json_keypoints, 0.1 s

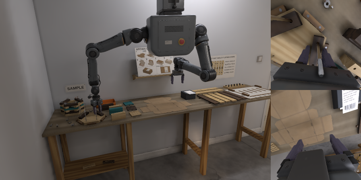R 263 -184 229, 0 0 -100, 0 -100 0, 94. L 183 598 34, 0 0 -100, 59 -80 0, 42. Base. Camera -1219 447 620, 95 -14 -28, -15 -99 -5
{"right": {"points": [262.9, -183.7, 349.5, 262.9, -126.7, 229.5, 262.9, -240.7, 229.5]}, "left": {"points": [183.3, 598.0, 153.9, 201.9, 573.1, 33.9, 165.0, 622.9, 33.8]}, "base": [0.0, 0.0, 0.000]}

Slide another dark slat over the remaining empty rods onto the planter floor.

{"right": {"points": [262.9, -183.7, 349.6, 263.0, -126.7, 229.6, 262.9, -240.7, 229.6]}, "left": {"points": [183.1, 597.8, 169.9, 201.9, 573.1, 49.9, 165.0, 622.9, 49.9]}, "base": [0.0, -0.1, 0.000]}
